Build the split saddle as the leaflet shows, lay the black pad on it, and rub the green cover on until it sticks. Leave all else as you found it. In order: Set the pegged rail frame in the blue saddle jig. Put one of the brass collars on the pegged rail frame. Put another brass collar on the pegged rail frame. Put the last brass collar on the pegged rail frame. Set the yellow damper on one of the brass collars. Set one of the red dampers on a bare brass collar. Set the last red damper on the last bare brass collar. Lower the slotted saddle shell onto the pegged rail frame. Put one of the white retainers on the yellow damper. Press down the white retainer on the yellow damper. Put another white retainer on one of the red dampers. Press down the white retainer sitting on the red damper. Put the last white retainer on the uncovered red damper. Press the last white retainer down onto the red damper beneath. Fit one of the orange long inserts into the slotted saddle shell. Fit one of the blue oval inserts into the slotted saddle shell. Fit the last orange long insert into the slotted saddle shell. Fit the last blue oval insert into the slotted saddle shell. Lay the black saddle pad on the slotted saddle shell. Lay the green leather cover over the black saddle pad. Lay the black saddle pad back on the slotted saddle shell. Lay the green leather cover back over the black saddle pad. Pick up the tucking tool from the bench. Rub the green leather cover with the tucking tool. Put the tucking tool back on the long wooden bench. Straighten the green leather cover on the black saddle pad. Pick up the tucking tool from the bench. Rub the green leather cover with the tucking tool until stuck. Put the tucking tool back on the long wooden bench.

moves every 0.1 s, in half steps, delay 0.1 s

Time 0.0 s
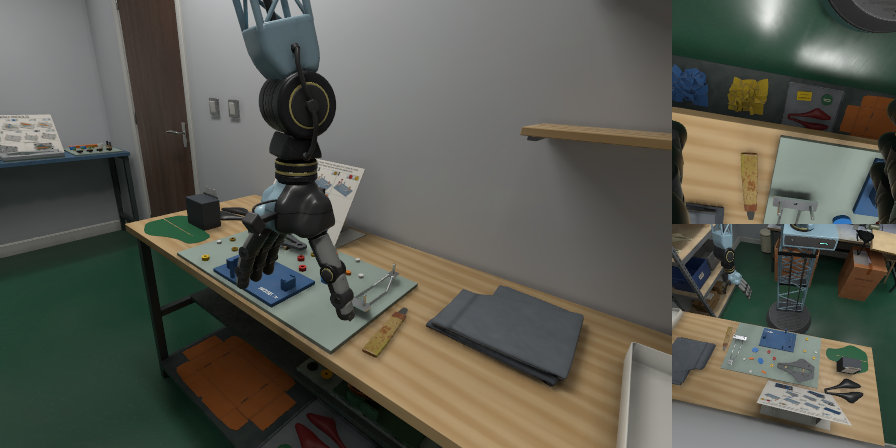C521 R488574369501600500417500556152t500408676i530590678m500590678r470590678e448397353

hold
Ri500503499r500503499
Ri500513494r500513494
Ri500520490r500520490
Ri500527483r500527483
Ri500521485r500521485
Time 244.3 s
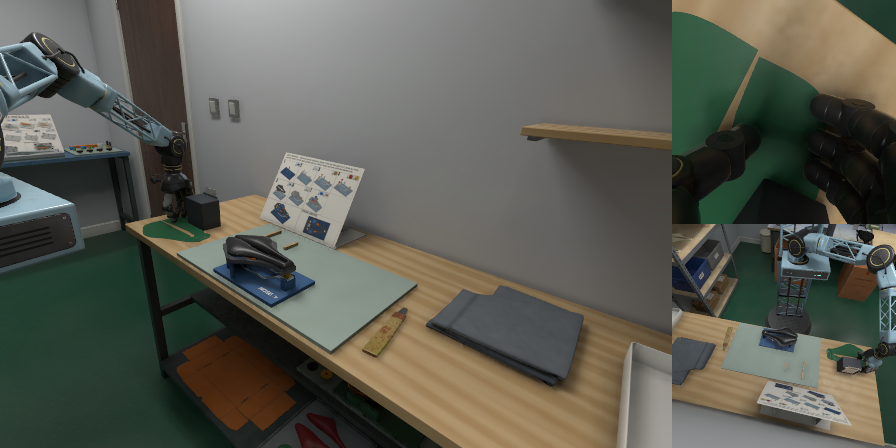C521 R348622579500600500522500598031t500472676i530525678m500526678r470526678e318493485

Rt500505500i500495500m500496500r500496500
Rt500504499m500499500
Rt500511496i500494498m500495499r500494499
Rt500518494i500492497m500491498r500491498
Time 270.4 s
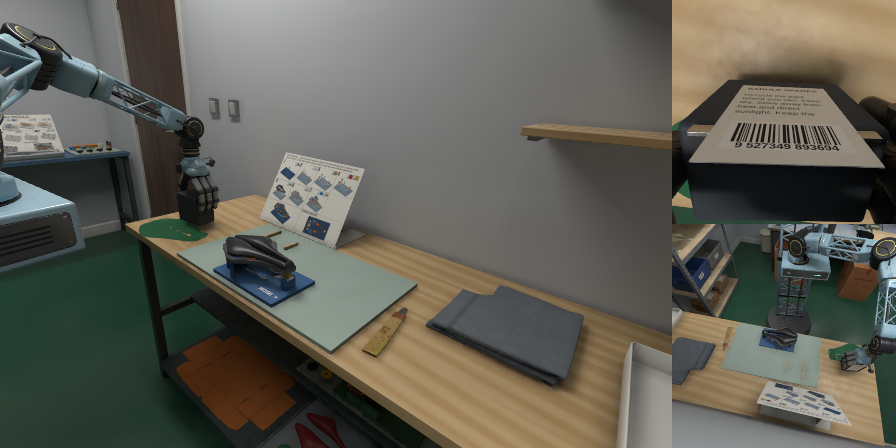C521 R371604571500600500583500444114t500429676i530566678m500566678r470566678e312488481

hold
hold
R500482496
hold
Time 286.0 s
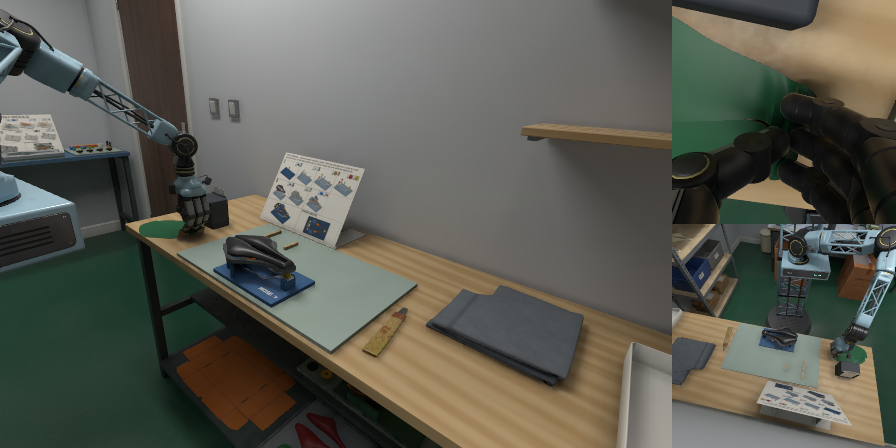C521 R377612540501600500584499446000t500492673i530506675m500513679r470506676e304478474

R500470500i500499500m500490497r500499500
R500490500i500499500r500499500
Rt500506498i500499500
Rt500507497i500499500m500489496
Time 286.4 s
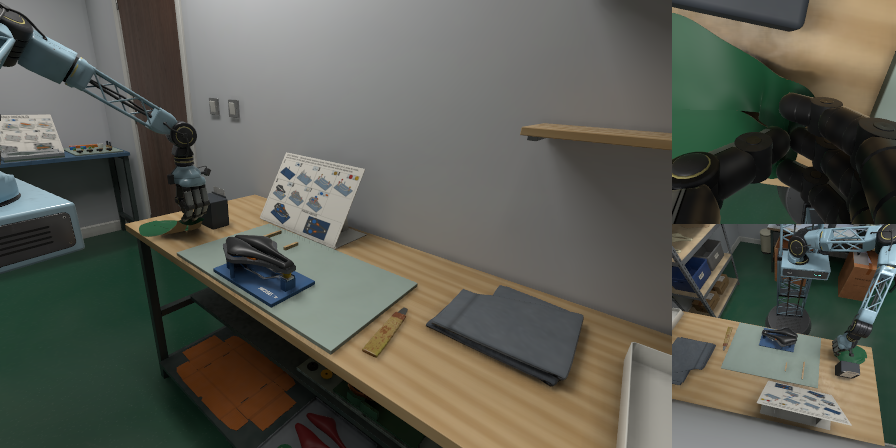C521 R377607540501600500584499446000t500493673i530505675m500513679r470505676e304476473

Ri500499500r500499500
R501492498i500499500r500498500
R500476496
R501460491i500499500
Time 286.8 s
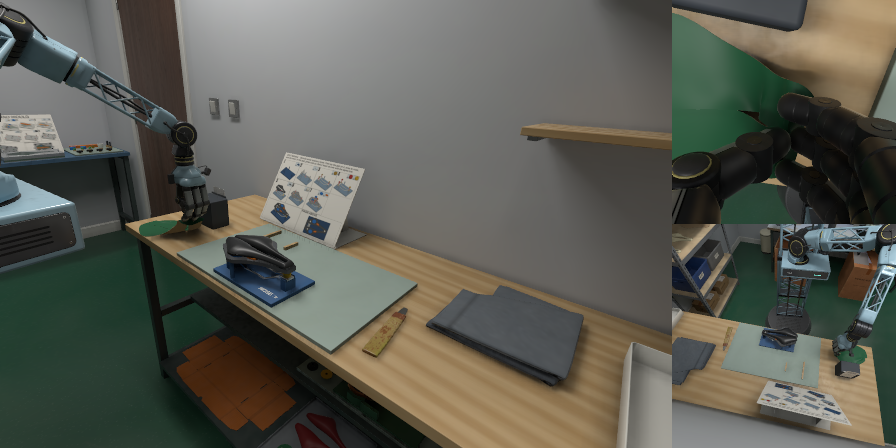C521 R377604540501600500584499446000t500493673i530503675m500514679r470503676e304474473

R502450489t500507497m500488496
R504444490e494464480
R504440490e493470481
R502440489i500499500
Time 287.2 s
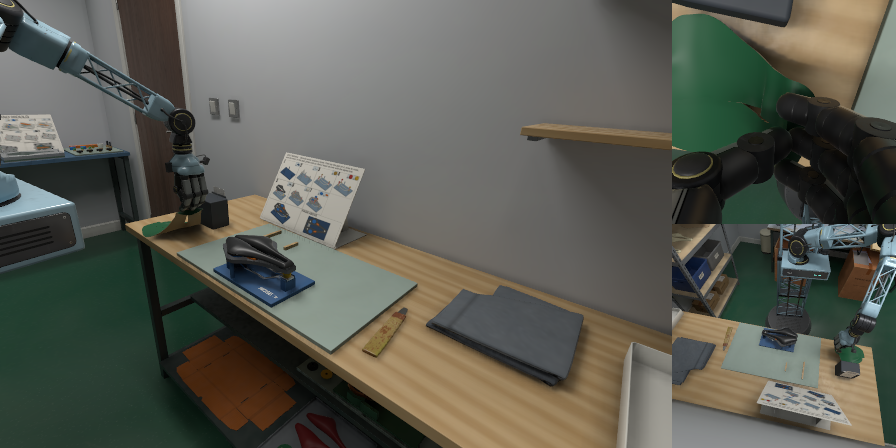C521 R377593537501600500584499446000t500495672i530503675m500511679r470503676e303467468

R505442489t500506498m500490496r500499500
R505442489
R505440489e498468480
R505440489i500499500m500488496e497472479
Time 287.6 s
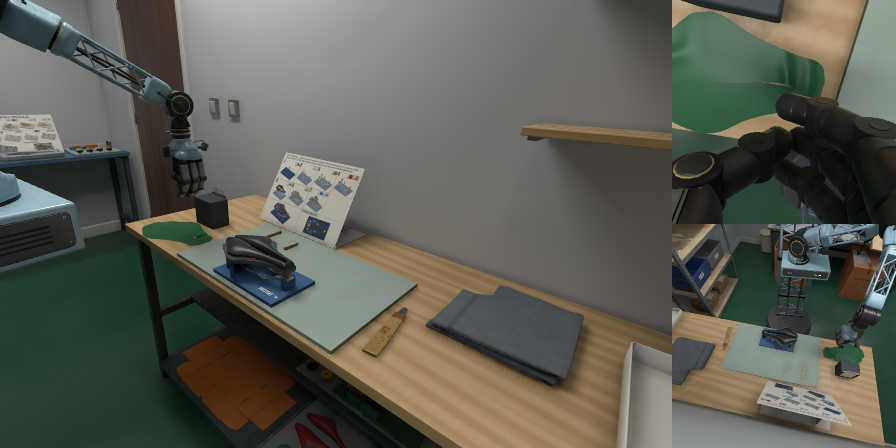C521 R378580535501600500584499446000t500495673i530502675m500512679r470502676e303458464

R506446490t500507497r500499499e500472481
R504468493t500506498m500488496r500499500e502484489
R503488499t500499500i500503501m500492497r500502501
Rt500496501i500504502m500494497r500505502
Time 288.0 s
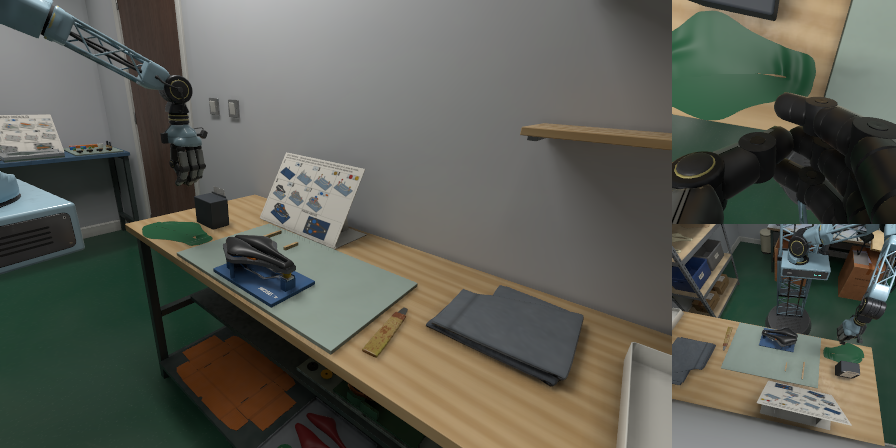C521 R379572534501600500584499446000t500495673i530502675m500512680r470502676e302455461

Rt500496501m500494498r500504502
Rm500495498
R500510500t500497501i500503501m500497499r500503501
R503538499500502500500t500486502i500514502m500509500r500513502
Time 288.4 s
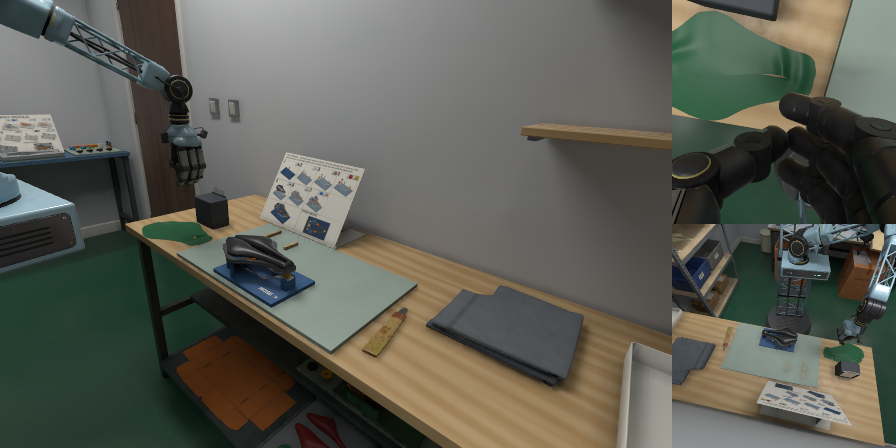C521 R379573534501600500584499446000t500491674i530505677m500511680r470506678e303455461

R504566500500504500500t500477502i500522501m500521500r500527501
R507582500500506500500t500471501i500525500m500526499r500531500e502546530
R504584500t500475500i500519500r500522499e501550529
R504578498500504500500t500484500i500516500m500513499r500512500e504544527
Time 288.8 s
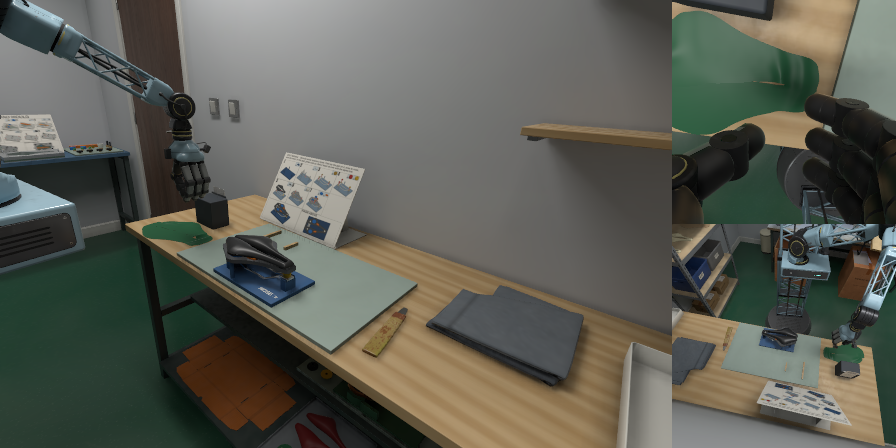C521 R380589534501600499582499443047t500464676i530531678m500534679r470536678e303464467

R506568499502504501500r500505500e507536523
R504562500502504501500t500498500
R503556499500504500500
R503550499501504498500
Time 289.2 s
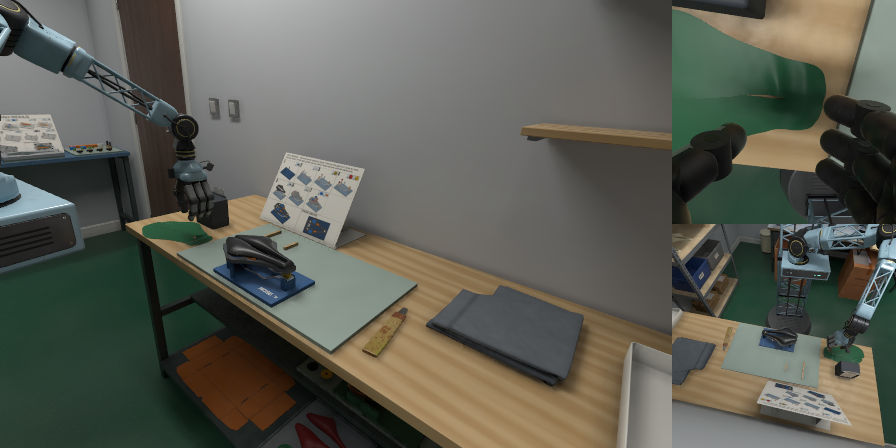C521 R381603534500600499580499441060t500457676i530540678m500541678r470540678e305472472

R503544499e501528513
R503538499502502501500e500528512
R503534499e502524511
R503528499500502500500e505514508
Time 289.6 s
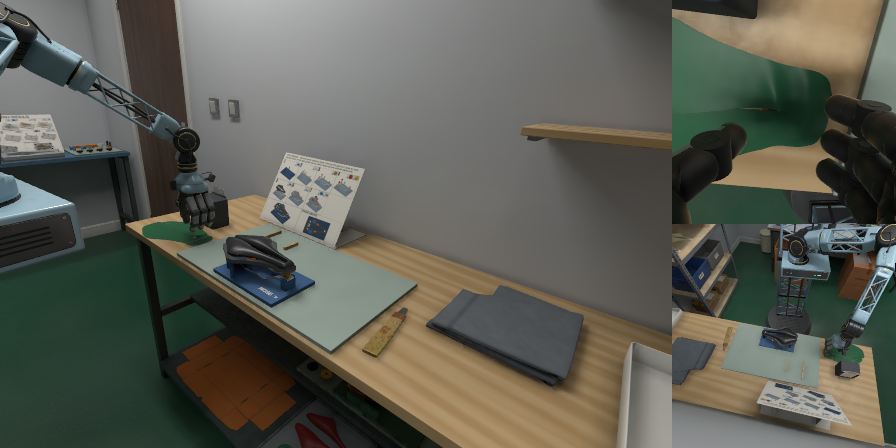C521 R381612534500600499580499439060t500457676i530540678m500541678r470541678e306478475

R502522501e503514507
R500518500500502500500e503514507
R500516500
R501514498
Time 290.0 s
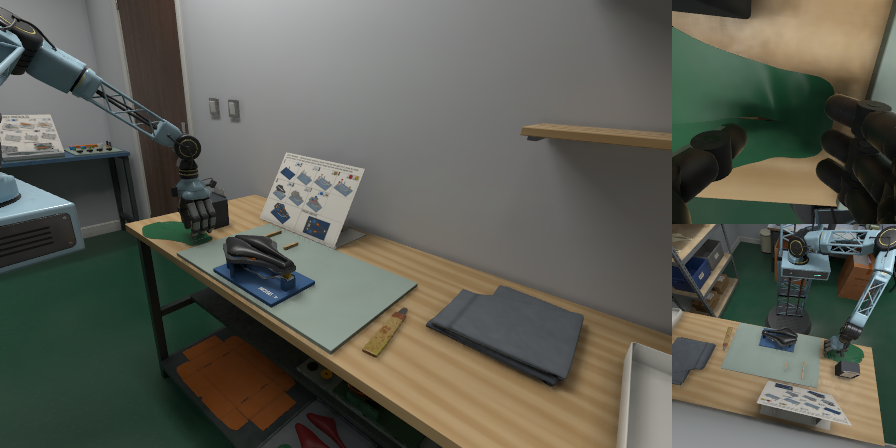C521 R381616534501600499579499438060t500457676i530540678m500541678r470541678e306480476

R501510498
hold
hold
R502506504
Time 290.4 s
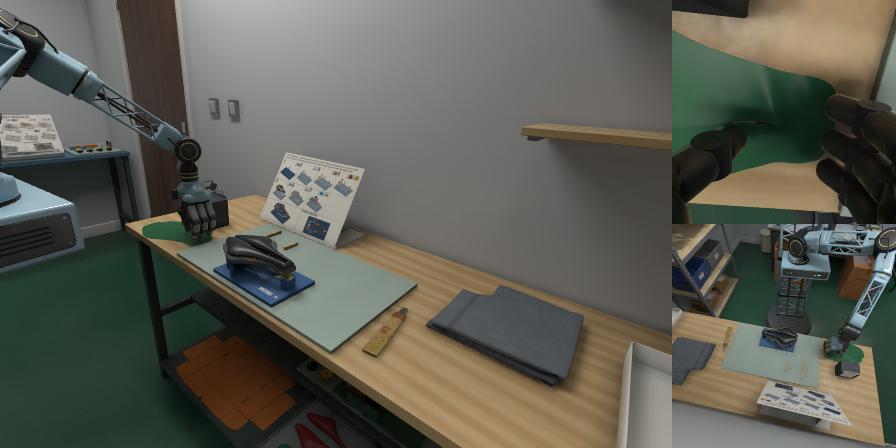C521 R382618534501600499579499438060t500457676i530540678m500541678r470541678e307481476

R503514507498500499500
R502520504
R500518500
R500518500
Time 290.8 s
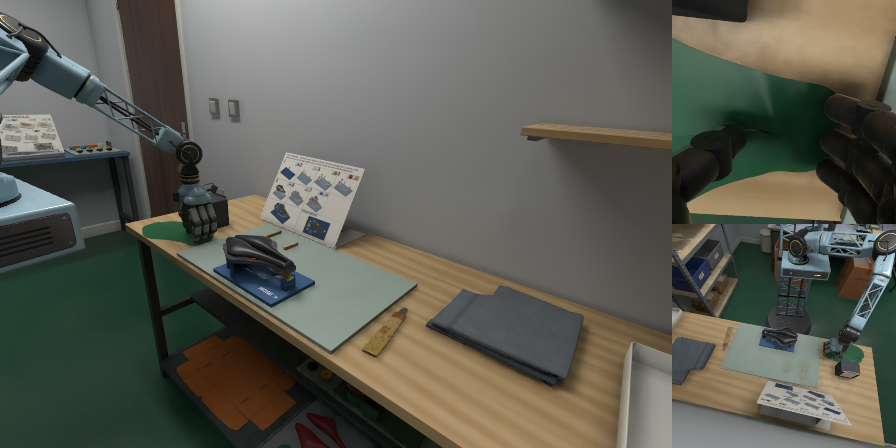C521 R382621535501600498579498438060t500457676i530540678m500541678r470541678e307484478

R500516500
R500510500
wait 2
R497510501t500503500i500496500m500496500r500496500
R496510502t500505500i500495500m500494500r500494500
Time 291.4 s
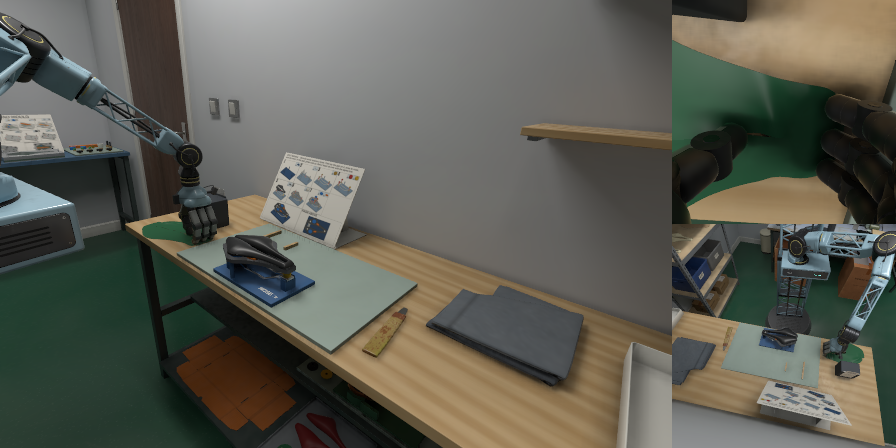C521 R382622535501600499579499438060t500458676i530540678m500541678r470541678e308484478

R495510504
R495510504t500504501i500495500m500494500r500494500
R495510504t500504501i500495500m500494500r500494500
R495510504t500504501i500495500m500494500
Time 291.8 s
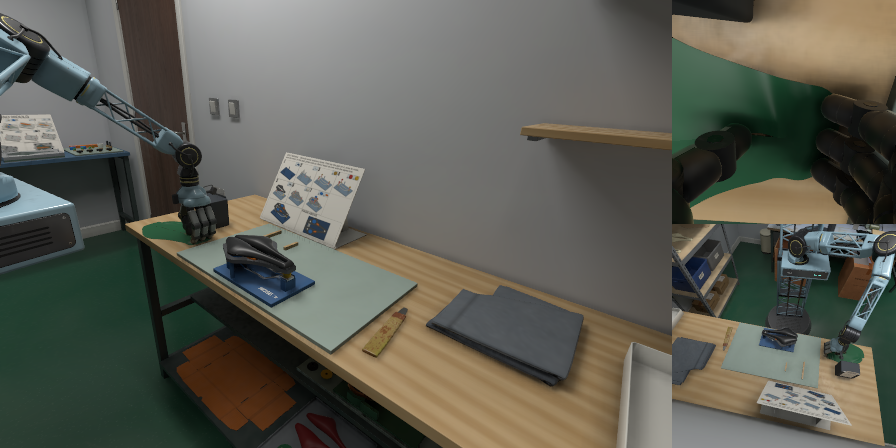C521 R381622536501600499579499439049t500463676i530536678m500535678r470534679e307484478

R495510504t500500501i500499500m500499500r500499500e489512498
R496510502t500509498i500495499m500495499r500494499e487518499
Rt500517495i500490498m500490497r500489497e493512500
Rt500517495i500490498
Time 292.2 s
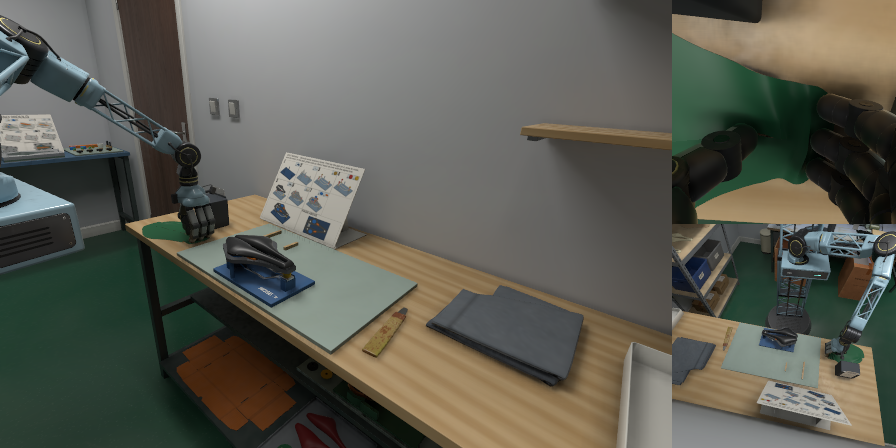C521 R380622537501600499579499439039t500468675i530532678m500531678r470529678e306486478

Rt500510498m500494499r500494499
R497506501t500502501i500497501
R497504501500500500500t500497502m500499501
Rt500497502r500499501
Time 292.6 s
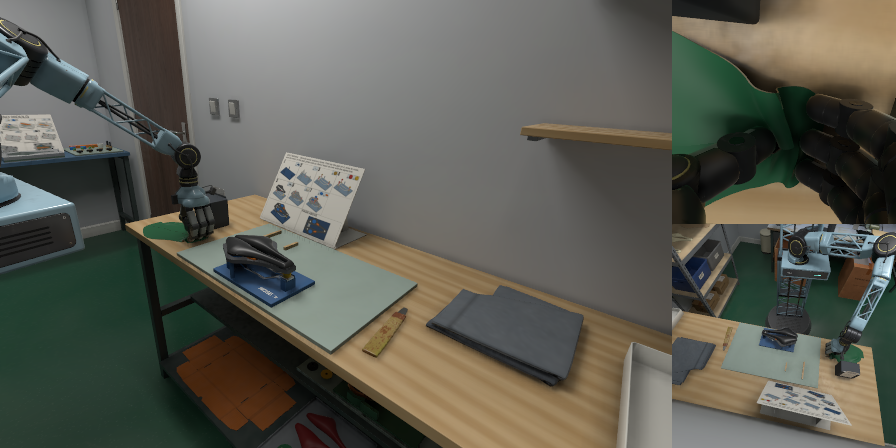C521 R380623537502600499578498438019t500481672i530525676m500523676r470521676e306486478

R497506501t500503500i500496500m500496500r500496500
R494506501t500512496i500491498m500491498r500491498
R493508503t500518493i500487497m500488497r500488497
R493506503
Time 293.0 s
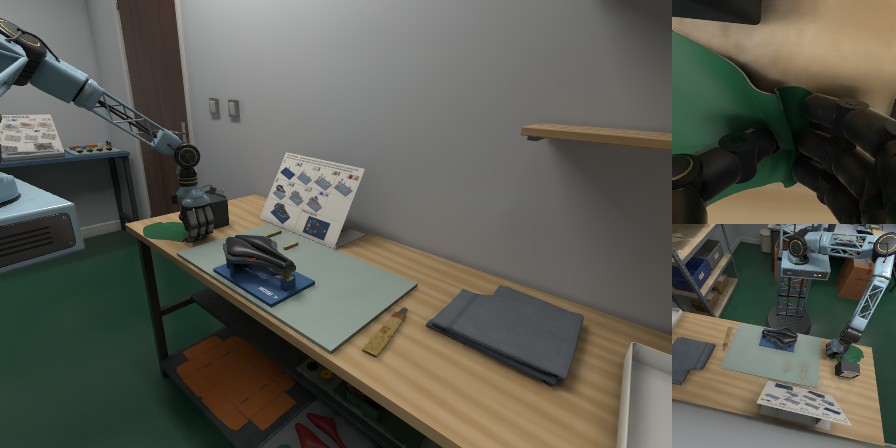C521 R379623537502600499578498438008t500486671i530520676m500518676r470516676e306486478

R493504503t500507498i500494499m500494499r500495499
Rt500500502i500499501m500496500r500499501
R494506501t500496503i500503502m500497501r500502502
R494506501t500494504i500504502m500498501r500503502
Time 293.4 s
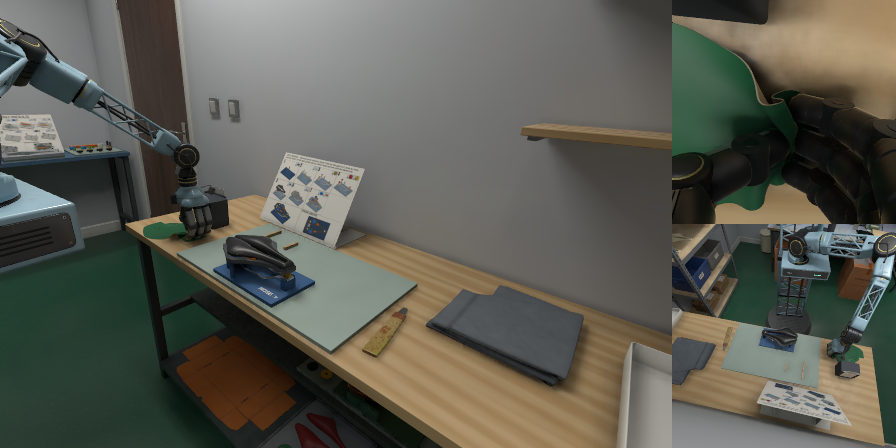C521 R379623537502600499578498438000t500492670i530512675m500516676r470510675e305486478

R494506501t500493504i500503502
Rt500494503m500500501r500502502
Ri500502502r500502502
R497508501t500495502m500500501
